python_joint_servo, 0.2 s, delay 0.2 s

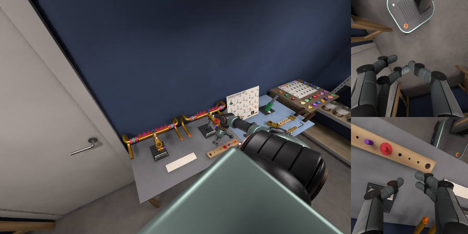R joints -16 55 70 67 -68 -123, 294 -589 911, -5 10 -99, -23 97 11, 23, tips 0 -21 145, 12 19 147, -12 20 147. L joints -42 14 128 12 -87 -27, 192 267 944, -2 -2 -100, -81 58 0, 8, tips 0 6 144, 12 -33 146, -12 -5 145. Torso joints 932. Base. Head -38 47. Camera 114 -50 1693, 54 -42 -73, -61 -79 0
right.servo_j([-0.272, 0.961, 1.223, 1.162, -1.191, -2.155])
right.gripper.move(0.023)
right.move_thumb(0.000, -0.021, 0.145)
right.move_index(0.012, 0.019, 0.147)
right.move_middle(-0.012, 0.020, 0.147)
left.servo_j([-0.726, 0.243, 2.242, 0.205, -1.514, -0.472])
left.gripper.move(0.008)
left.move_thumb(0.000, 0.006, 0.144)
left.move_index(0.012, -0.033, 0.146)
left.move_middle(-0.012, -0.005, 0.145)
torso.move(0.932)
base.move(0.000, 0.000, 0.000)
head.move(-0.658, 0.822)

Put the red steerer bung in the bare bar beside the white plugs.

right.servo_j([-0.233, 0.944, 0.913, 1.249, -1.075, -2.524])
right.gripper.move(0.024)
right.move_index(0.012, 0.019, 0.146)
left.servo_j([-0.726, 0.244, 2.241, 0.205, -1.514, -0.472])
left.gripper.move(0.007)
left.move_thumb(0.000, 0.005, 0.144)
left.move_middle(-0.012, -0.004, 0.145)
